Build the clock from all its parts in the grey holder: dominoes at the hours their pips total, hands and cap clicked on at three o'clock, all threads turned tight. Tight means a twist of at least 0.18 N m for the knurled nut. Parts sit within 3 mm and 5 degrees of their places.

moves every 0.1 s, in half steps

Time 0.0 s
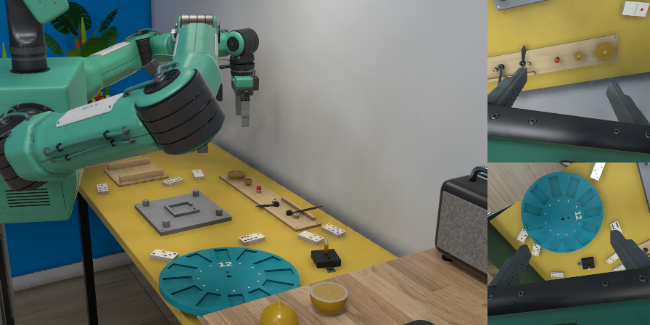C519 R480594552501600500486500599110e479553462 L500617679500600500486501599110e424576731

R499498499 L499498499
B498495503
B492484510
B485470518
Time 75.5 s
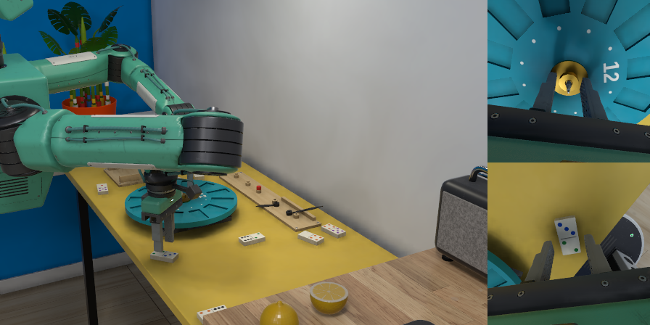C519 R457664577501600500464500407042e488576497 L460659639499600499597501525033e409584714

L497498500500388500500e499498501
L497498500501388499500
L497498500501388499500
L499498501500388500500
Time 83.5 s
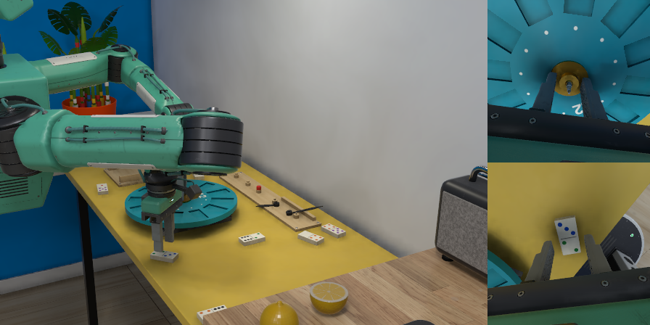C519 R457664577501600500464500407042e488576497 L460659639501600500498500600034e409584714

L497498500499388499500
L497498500499388499500e499504501
L497500500500388500500
L499498501500388500500e501500499
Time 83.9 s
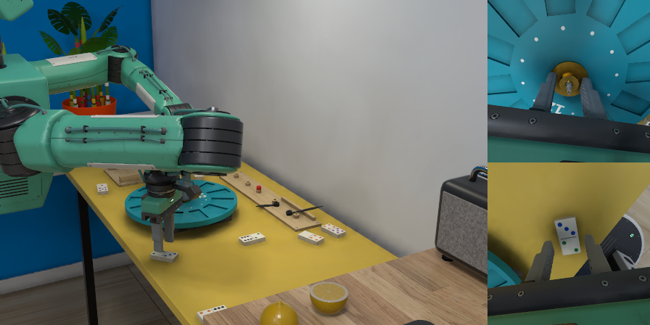C519 R457664577501600500464500407042e488576497 L460659639501600500425501567034e409584714

L497498500500388500500
L497498500500388500500
L497498500500388500500e501504499
L499500501501396499500
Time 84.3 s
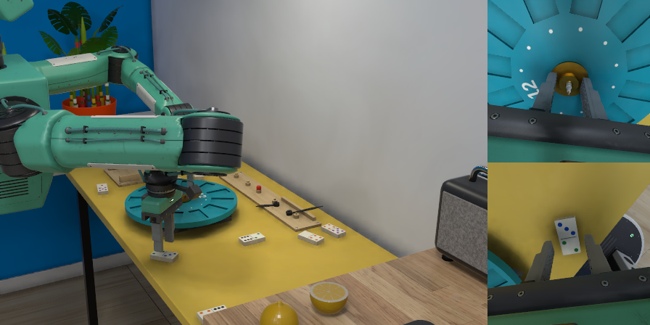C519 R457664577501600500464500407042e488576497 L460659639500600500400500491034e409585714

L497498500501434499500
L497498500
L497498500500496500500
hold
L499498501500500500467
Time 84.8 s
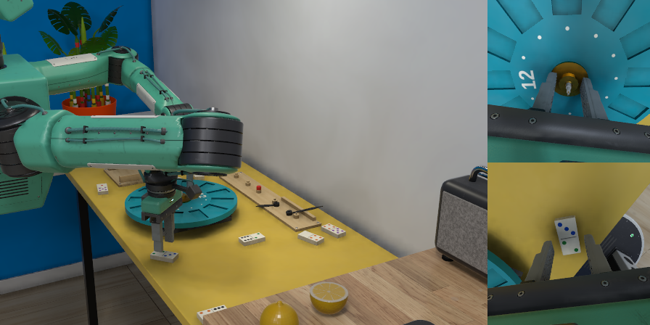C519 R457664577501600500464500407042e488576497 L460659639500600501404501471034e409585714

L499498501
hold
hold
L497498500500526500500
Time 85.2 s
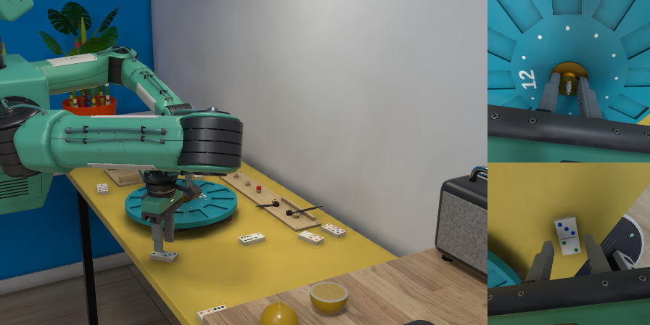C519 R457664577501600500464500407042e488576497 L460659639500600501404501471025e409585714

L497500500500570500500e500496500
L497500500499602499500
L497498500500612500500
L497498500500612500500e500498500
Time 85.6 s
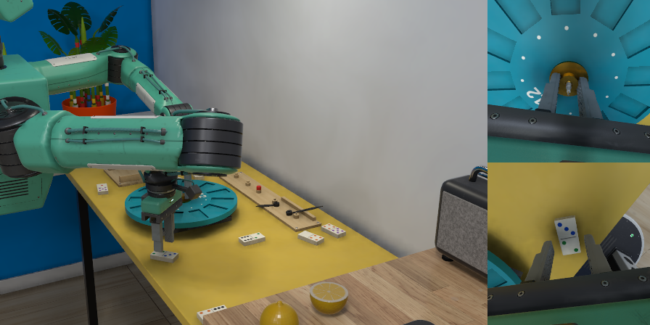C519 R457664577501600500464500407042e488576497 L460659639501600501406501534025e409585714

L499500499500612500500
L499500499499614501500
L499500499499614501500e500500500
L499500499500612500500
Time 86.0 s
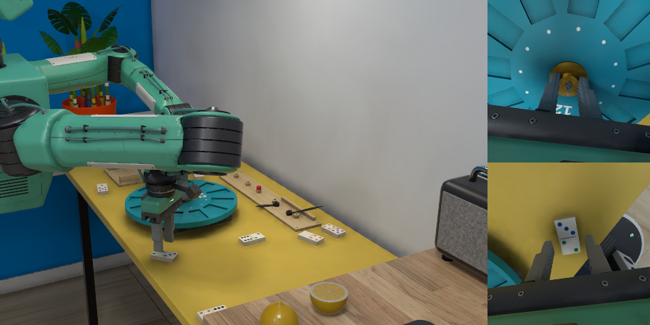C519 R457664577501600500464500407042e488576497 L460659639501600499462501593025e409584714

L499500499500612500500
L499500499500614500500e501502499
L499500499500614500500
L499500499499614501500e501496499
